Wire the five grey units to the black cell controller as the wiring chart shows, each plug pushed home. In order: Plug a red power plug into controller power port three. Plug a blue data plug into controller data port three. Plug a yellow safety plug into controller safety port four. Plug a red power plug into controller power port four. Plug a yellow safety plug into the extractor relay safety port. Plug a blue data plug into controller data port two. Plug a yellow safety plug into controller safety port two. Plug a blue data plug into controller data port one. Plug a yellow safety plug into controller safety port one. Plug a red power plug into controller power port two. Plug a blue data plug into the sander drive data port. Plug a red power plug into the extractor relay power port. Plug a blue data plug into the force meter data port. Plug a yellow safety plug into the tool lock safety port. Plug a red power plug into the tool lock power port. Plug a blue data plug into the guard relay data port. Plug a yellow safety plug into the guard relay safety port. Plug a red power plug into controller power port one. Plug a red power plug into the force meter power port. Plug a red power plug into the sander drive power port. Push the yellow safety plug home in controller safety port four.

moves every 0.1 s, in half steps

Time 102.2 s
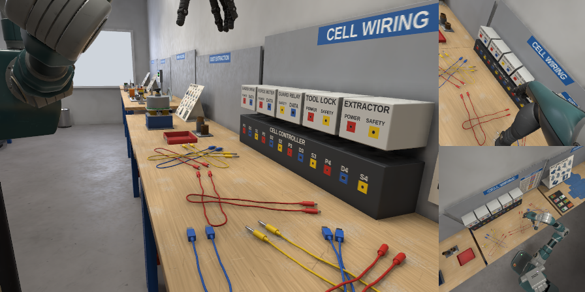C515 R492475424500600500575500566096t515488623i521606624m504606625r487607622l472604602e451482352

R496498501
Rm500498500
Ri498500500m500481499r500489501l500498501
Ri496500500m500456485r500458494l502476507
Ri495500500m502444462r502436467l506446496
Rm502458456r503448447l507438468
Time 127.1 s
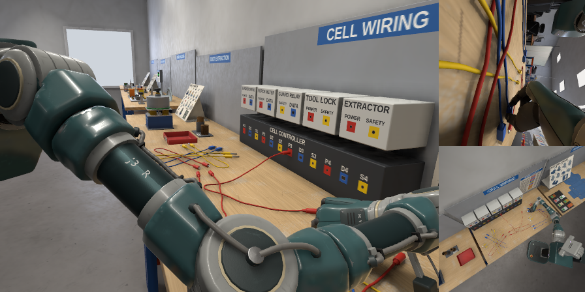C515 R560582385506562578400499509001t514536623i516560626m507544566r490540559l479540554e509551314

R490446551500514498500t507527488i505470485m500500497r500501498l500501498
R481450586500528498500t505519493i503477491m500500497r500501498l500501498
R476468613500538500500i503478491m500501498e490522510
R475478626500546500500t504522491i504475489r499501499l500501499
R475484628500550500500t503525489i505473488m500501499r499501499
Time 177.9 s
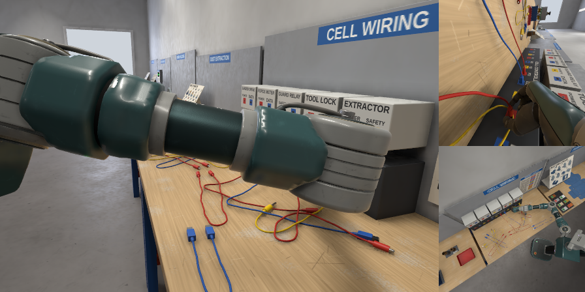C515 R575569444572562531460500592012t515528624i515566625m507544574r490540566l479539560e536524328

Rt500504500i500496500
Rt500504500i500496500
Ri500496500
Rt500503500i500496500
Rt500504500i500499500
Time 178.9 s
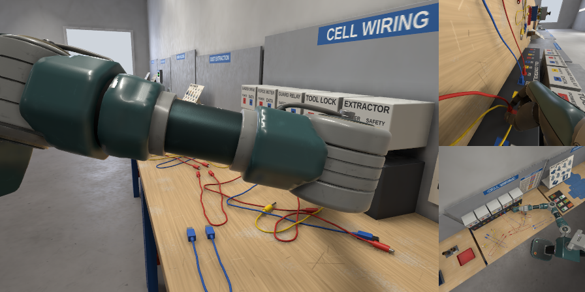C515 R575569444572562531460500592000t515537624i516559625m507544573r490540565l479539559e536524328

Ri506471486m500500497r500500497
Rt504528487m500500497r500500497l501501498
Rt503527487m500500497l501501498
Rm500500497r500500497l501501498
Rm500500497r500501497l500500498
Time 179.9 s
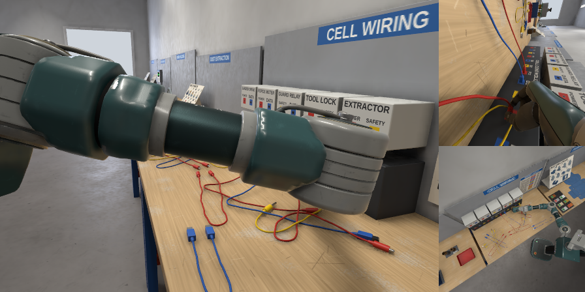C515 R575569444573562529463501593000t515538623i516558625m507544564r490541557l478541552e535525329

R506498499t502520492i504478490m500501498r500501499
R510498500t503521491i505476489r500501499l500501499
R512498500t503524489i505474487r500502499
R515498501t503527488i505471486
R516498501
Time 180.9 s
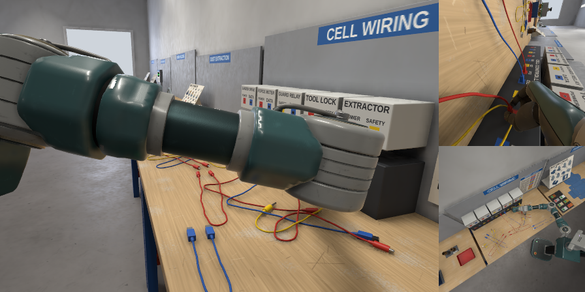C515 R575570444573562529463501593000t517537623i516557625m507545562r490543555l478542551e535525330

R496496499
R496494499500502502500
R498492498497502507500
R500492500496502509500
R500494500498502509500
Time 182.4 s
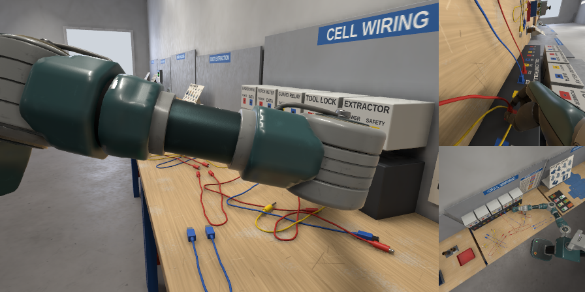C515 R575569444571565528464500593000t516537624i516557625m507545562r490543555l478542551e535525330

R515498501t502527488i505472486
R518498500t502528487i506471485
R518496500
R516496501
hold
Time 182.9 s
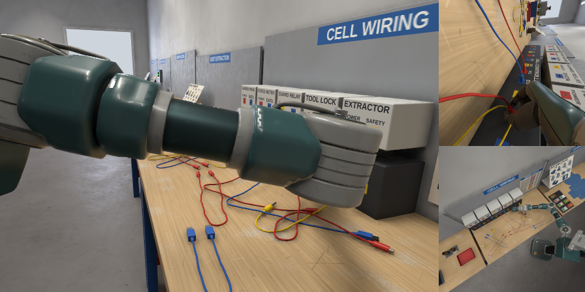C515 R576570445571565528463500593000t518537623i516557625m507545562r490543555l478542551e535525331

hold
hold
R508496500
R502496500
R498496498
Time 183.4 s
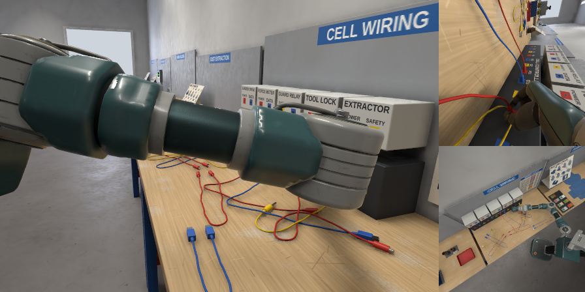C515 R575570445571565528464500593000t517537624i516557625m507545562r490543555l478542551e535525331

R494496499
R494496499
hold
hold
Rt502521492i504479491
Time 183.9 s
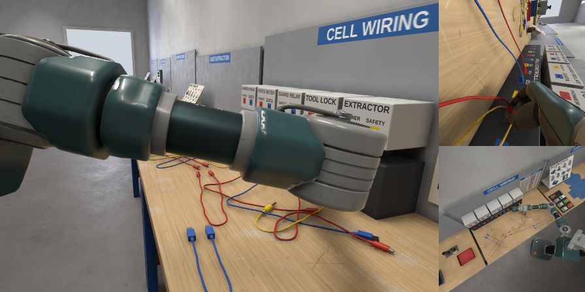C515 R575569445571564527464500593000t516537624i516557625m507545562r490543555l478542551e536525330

Rt501513496i502487495
hold
R496498499500498500500
R498498498500496500500t502514495
R500498498500496500500
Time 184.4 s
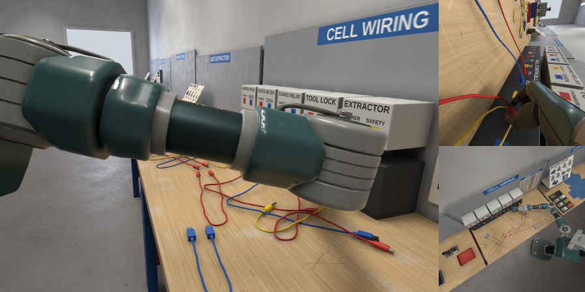C515 R575569445571565529462500593000t516536624i516557625m507545562r490543555l478542551e535525330

R504498497
R506498499500498500500
R508498500t501515495i502486495
R510498500t501518493i503483493
R515498501t501521492i504480492
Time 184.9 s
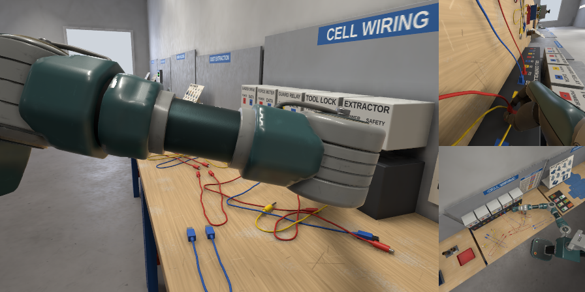C515 R575569445570565530461500592000t518536624i516557625m507545562r490543555l478542551e535524330

Rt501524490i504477490
Rt500526488i502474487
Rt500523489i499477487
Ri502477487
R502488500t501522489
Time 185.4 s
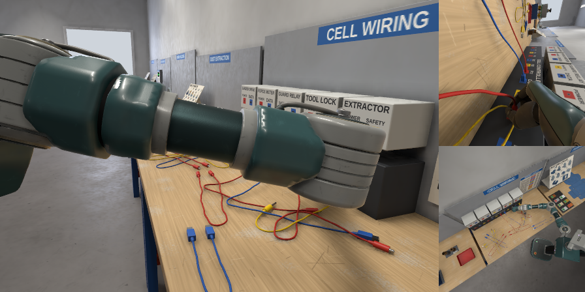C515 R577571445570565529461501592000t520545621i517550623m507545562r490543555l478542551e535524331

hold
Ri505478488
hold
R493486497t498516493i504482491m499500502r500499501l501499501
R482486493t496501499i501496497m499499505r500498504l501497503
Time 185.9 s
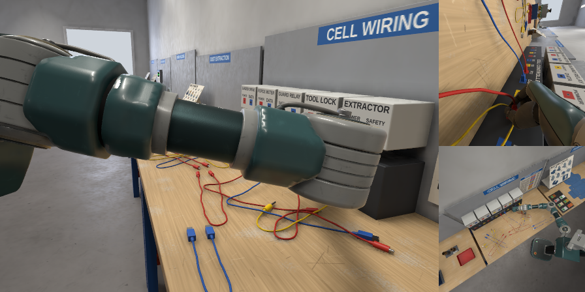C515 R577571445570565529461501592000t521545621i517553624m506545563r490543556l478542551e536524330

R476488491t495486503i499510501m500500507r500499506l501498507
R469488490t495482503i499513501m500499509r500498506l501498507
R472492491t496484502i499512501
R478500492t498492501i499507501m500499504r500500502l500500502
R487504495i499502500m500500502r500500502l500500501
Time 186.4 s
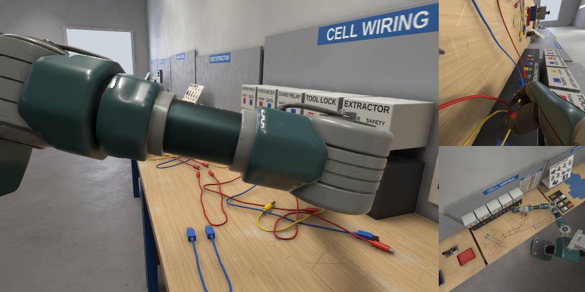C515 R571569443570565530461500592014t515527624i515567626m506544573r490541563l479539559e536524327

R491502496l500500501
R496490499500502498500i500499500r500500502e502490498
R496476501502504498500t500501500r500500502
R496468503503506495500
R496470503503506495500
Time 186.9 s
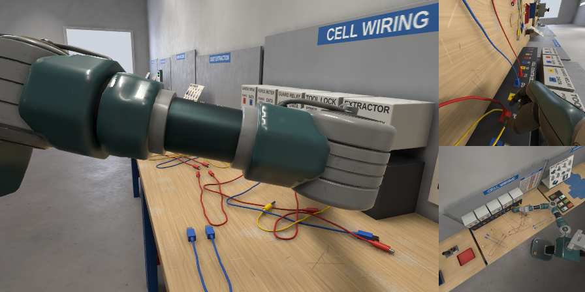C515 R570565443573563528464500593013t515527625i515567626m506544574r490541566l479539559e536523327

R498478502502504498500
hold
hold
R504512499
R511524502498498502500
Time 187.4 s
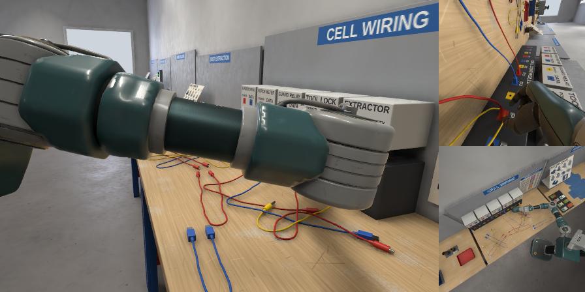C515 R571565443573562527465500594013t515527625i515567626m506544574r490541566l479539559e536523327

R515528503496498503500
R515524503498498502500
R506514501
hold
R496498499
hold
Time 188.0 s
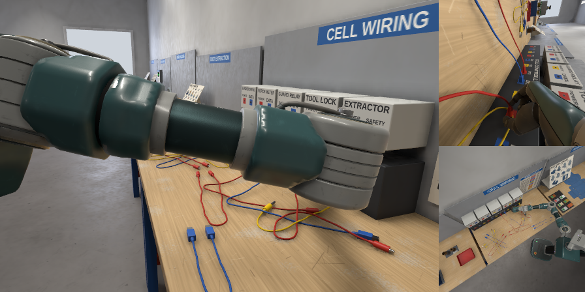C515 R574569444572564528464500593013t515528625i515567626m506544574r490541566l479539559e536524329

Rt500503500i500497500
Rt500506500i500494500
hold
Rt500505500i500494500
Rt500505500i501494500
Rt500505500i501494500
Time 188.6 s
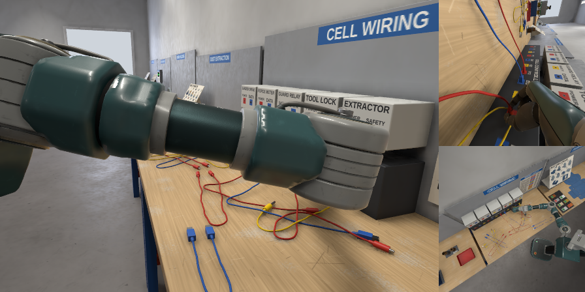C515 R574569444572564528464500593003t515534625i515560626m506544574r490541566l479539559e536524329

Rt500503500i500499500
Rt501511496i502487495m500500499r500500499l500500499
Rt502523490i504477489m500500497r500500497l500500497
Rt503530485i506469484l501500497
Rm500500497r500500497
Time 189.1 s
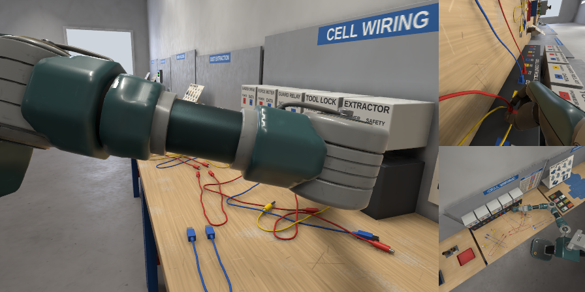C515 R574569444572564527464500593000t515537624i518557625m506544572r490541564l479539557e536524329

Rt502522491i502477490m500500497r499500497l501501497
Rt502513496i501485495m500500497
Rt502512496i501486495m500500497r500500497
Rm500500497r500501497l500500498
Rt503513495m500500497l500500498
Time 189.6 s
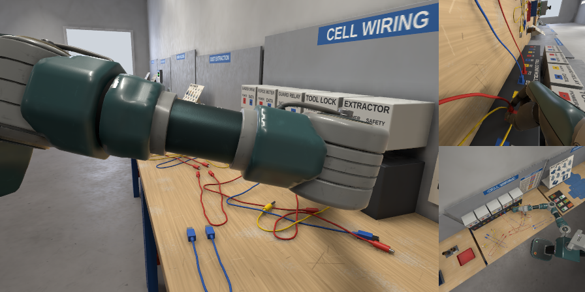C515 R574569444572564528464500593000t514537624i516557626m507544567r490541559l479540553e536524329

hold
R498498500501502496500m500500497r500501498l500501498
R496500501503504493500
R496502499502504491500
R498502498502502491500i502487495m500501498r500501499l500501499
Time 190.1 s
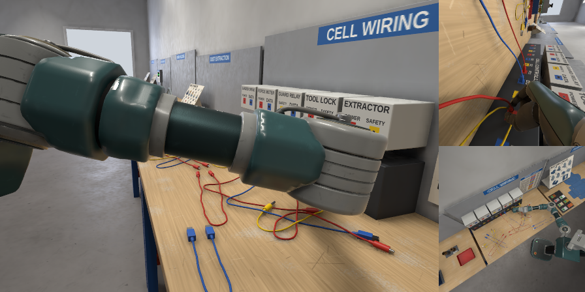C515 R574570444575560527466501594000t515536624i516557626m507544564r490542557l478541551e535526329

hold
R500498498
R502498500
hold
Rt504517494i503484493
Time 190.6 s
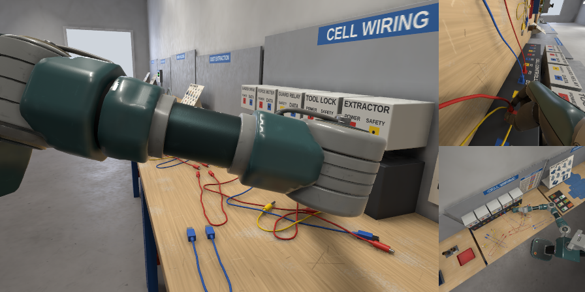C515 R574570444576559527466501594000t515536624i516556625m507545562r490543556l478542551e535526329

Rt504520493i504481492
R502498498t504523491i504478491
R502500498t503526489i502476488
R502496500t500513495i497489495r499501499
R508494500t501514494i500486493
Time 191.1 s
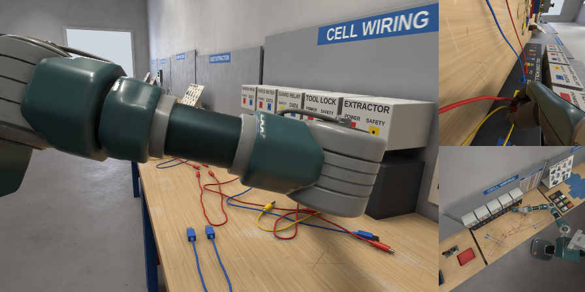C515 R575571444576559527466501594000t515541623i518551624m507545562r490543556l478542551e535526329

R512492500t502517492i502484492
R510492500t503521490i503480489
R504494501t502523489i500478488
Rt503524488i502476486
Ri504476487
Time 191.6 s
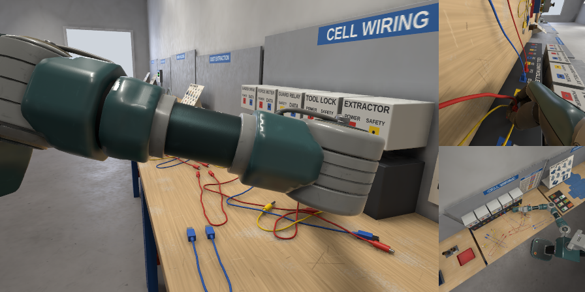C515 R576571444576559527466501594000t514542622i518550624m507545562r490544556l478542550e535526330

hold
R502490500i504477487
R491490496t503516493i502485492m500499503r500499502l500499501
R480490494t501499499i499502499m500498507r500499504l501499503
R474492491t501487502i498514502m500499510r500497509l501498507
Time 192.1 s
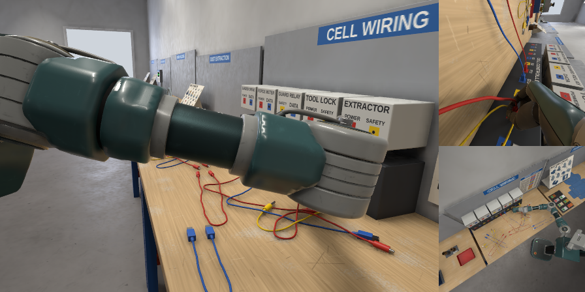C515 R575570444576559527466501594000t514541622i517552623m507543567r490542558l478541552e535526329

R469492490t501485502i497516502m500500509r500498505l501499505
R474494491i497515502m500500505r500499503l500499503
R480500494i498508500r500500502l500500502
R489502496i500501500
R491500498r500500502
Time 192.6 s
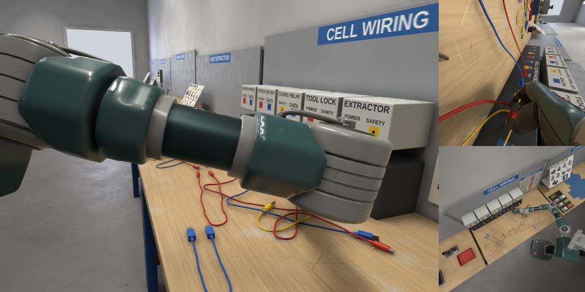C515 R570570442576559527466501594014t515527624i515568626m507543574r490541565l478540558e535527326

R496490499500500502500i501498500r500500502l500500502
R498480500
R500476502500500502500i500499500l501500501
R500476502499500504500
R502476502
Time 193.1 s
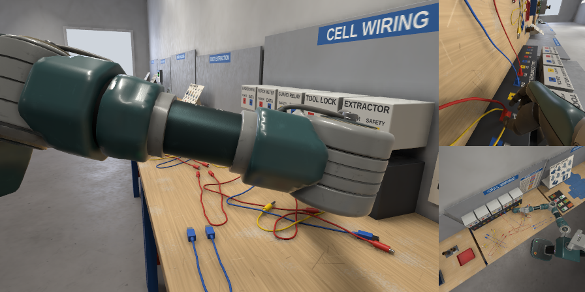C515 R570565443574561527466500594013t515527624i515567626m507543574r490541566l479540560e536525327

R500478502498500502500
R498486500
hold
R498498498
hold
R498500500
R504510501499498504500
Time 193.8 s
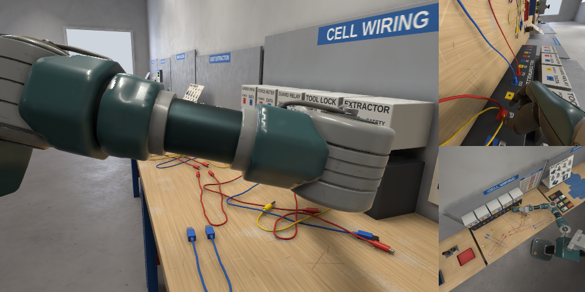C515 R571563443574562527466500594013t515527624i515567626m507543574r490541566l479540560e536523327

R511520504498498509500
R515524505498498509500
R513522505497498507500
R507512503
hold
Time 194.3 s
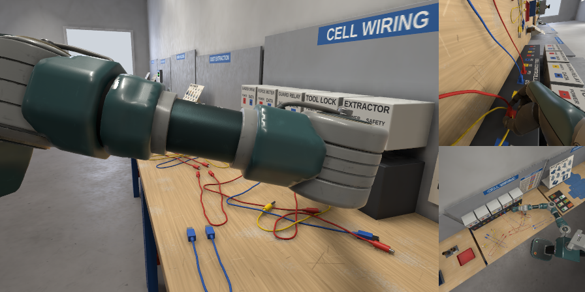C515 R574569444569567526464500593013t515527624i515567626m507543574r490541566l479540560e536524330

hold
Rt500503500i500496500
Rt500505500i500494500
Ri500494500
Rt500504500i501494500
Rt500504500i501494500
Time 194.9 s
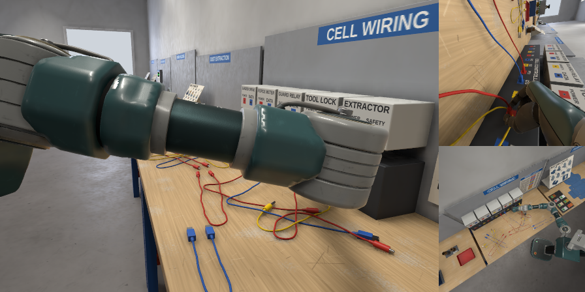C515 R574569444569567526464500593005t515532624i516560626m507543574r490541566l479540560e536524330

Rt500504500i501493500
Rt500504500i500498499
Rt500506498i501492497r500500499
Rt501518493i503481491m500500498r500500497l500500498
Rt503528488i506471486m500500497
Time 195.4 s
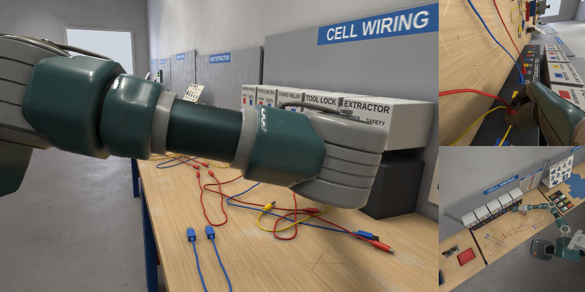C515 R574569444569567526464500593000t515535624i516557625m507543573r490541565l479540558e536524330

Rt504529486i506470484m500500497r500500497l501500497
Rt504529487m500500497r500500497
Rm500500497l501500498
Rt504528487i506470485m500500497r500500497l500500498
Rm500500497l500500498
hold
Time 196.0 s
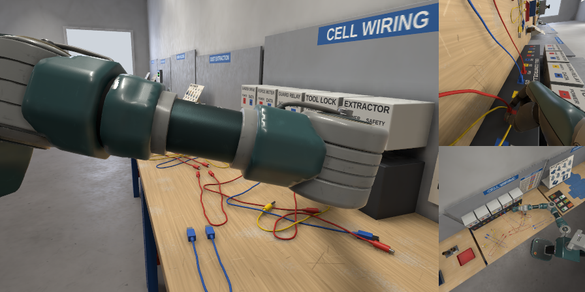C515 R574569444569567526464500593000t515536624i516556626m507544568r490540560l479540555e536524330

R496500499502504498500m500500497r500501497l500501498
R496502501503508493500
R494502501502510491500i506470484m500500497r500501497l500501498
R496500501503508493500
R500498502
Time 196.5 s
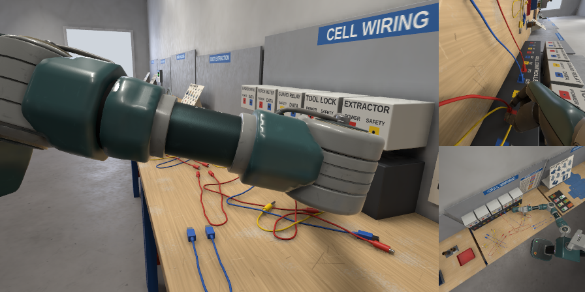C515 R574569444574563524470500595000t515536624i516556626m507544564r490541557l478541552e535526330

R504498499500502498500m500501499r500501499l500501499
R508498500
R512498500t504529487i506469484
R516498499
R518498500
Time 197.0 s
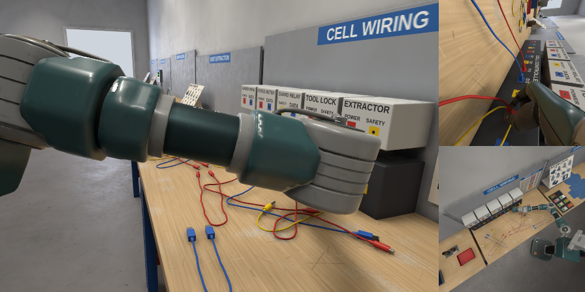C515 R575569445574563523470500595000t516535624i516556626m507545563r490542556l478542551e535527331

hold
hold
hold
R512496498
R507496496
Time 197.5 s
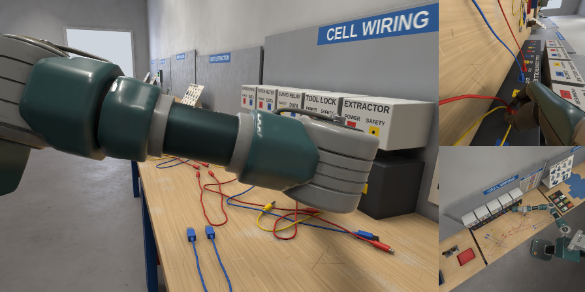C515 R575569445574563523470500595000t517535624i516556626m507545563r490542556l478542551e535527332

R505496495
R501496494
R496496491
R490498490
R474498485500502500500
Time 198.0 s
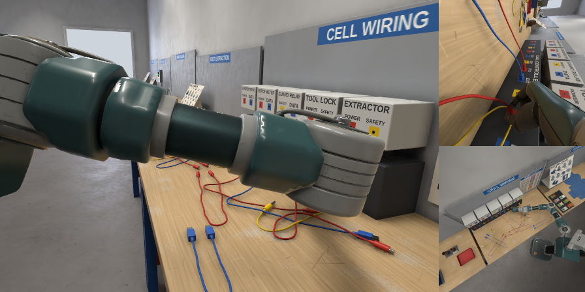C515 R574569444574563523471500596000t512536623i516557626m507545563r490542556l478542551e535527330

R459496480499506504500
R448492476497516513500
R449492478494526520500e500496502
R449494480495532526500e500496512
R450492477496536529500
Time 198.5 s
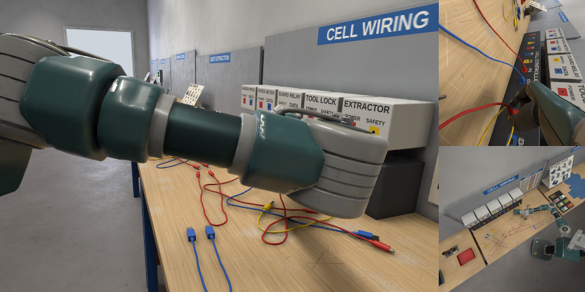C515 R561569437566575506491499600000t512536623i516556626m507545563r490542556l478542551e535526329

R452492473498536531500
R454490473500534529500
R458492474499530525500
R463494479500524520500
R477496486500514510500
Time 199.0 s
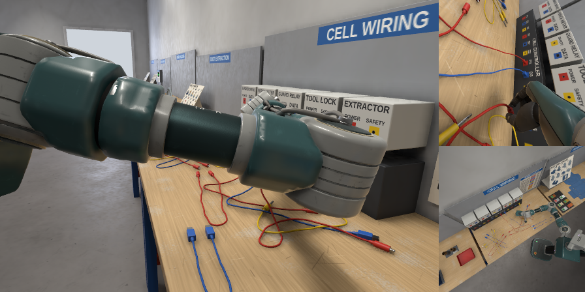C515 R549568431546588491518500598000t512536623i516556626m507545563r490542556l478542551e535526330

hold
R498498498500500500500
hold
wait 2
R513498514500482488500
R528498529499466474500
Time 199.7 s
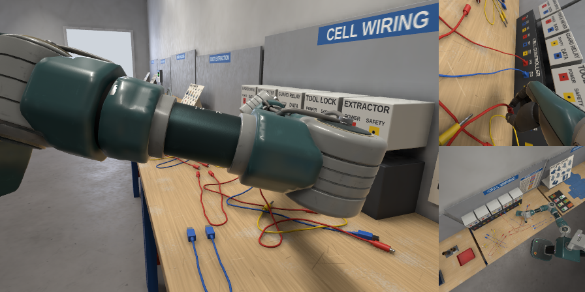C515 R551567432549587493514500599000t512536623i516556626m507545563r490542556l478542551e535526330

R535498530499458467500
R533500524503456465500
R539504519507456466500
R542506518508458468500
R549508519507468476500
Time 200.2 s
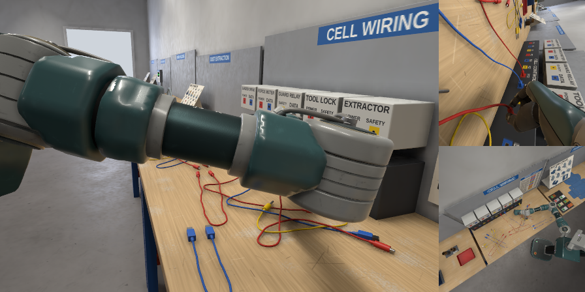C515 R562567439571567519474500597000t512536623i516556626m507545563r490542556l478542551e535526326

R553508520505480485500
R533504514
hold
hold
R497498496502500500500
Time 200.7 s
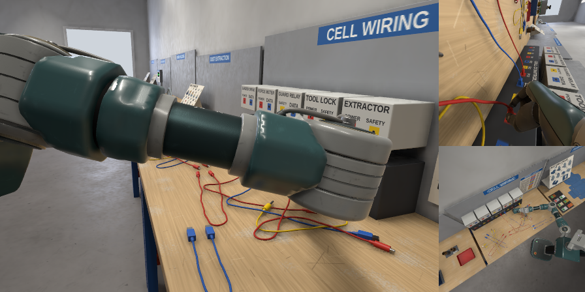C515 R570569443574562527466500594000t512536623i516556626m507545563r490542556l478542551e535526327

hold
hold
hold
hold
R498500502498506502500
R501500506497512507500
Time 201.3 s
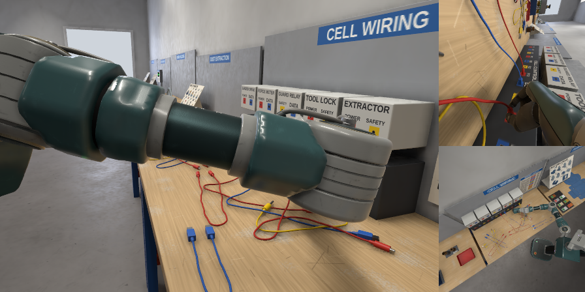C515 R570569442574563526467499594000t512536623i516556626m507545563r490542556l478542551e535526327

R504500507497514507500
R503502505497512507500e500498520
R501500504
hold
hold
hold
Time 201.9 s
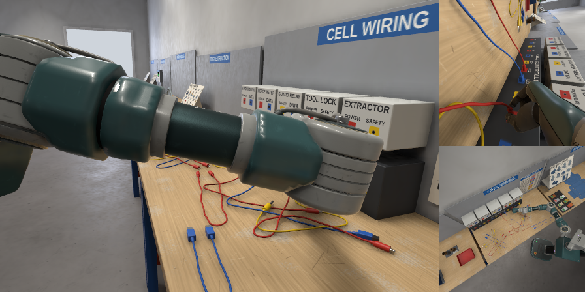C515 R571570444572566519475499597000t512536623i516556626m507545563r490542556l478542551e535526331

R498498498
R502498498
R504498499
R504498501
R505498503
R507498503
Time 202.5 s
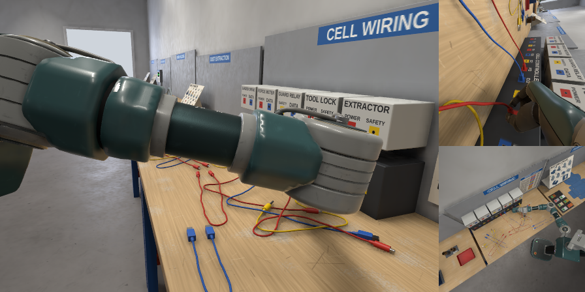C515 R573570444572566519475499597000t512536623i516556626m507545563r490542556l478542551e535526331

R508498500
R508498500
R510498500
R512498500
R514498499
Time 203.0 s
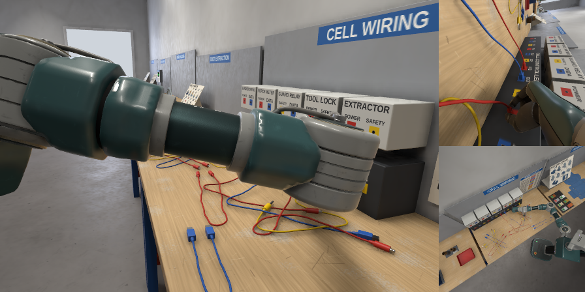C515 R574570445572567520474499597000t514536624i516556626m507545563r490542556l478542551e535526332

R516498501t504529487i506469484r500501499
R516498501
hold
hold
hold
